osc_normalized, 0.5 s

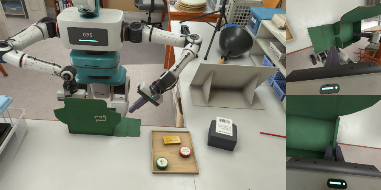R 395 -47 19, 14 0 -99, 0 -100 0, 9. L 377 247 88, 1 -64 -77, 0 -77 64, 0. Base. Camera 1235 323 871, -78 -2 -62, -5 100 4

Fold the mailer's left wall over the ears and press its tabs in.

[0.000, 0.000, 0.000, 0.000, 0.000, 0.000, 1.00, -0.063, 0.427, -0.345, -0.104, -0.008, 0.006, 1.00, 0.000, 0.000, 0.000]
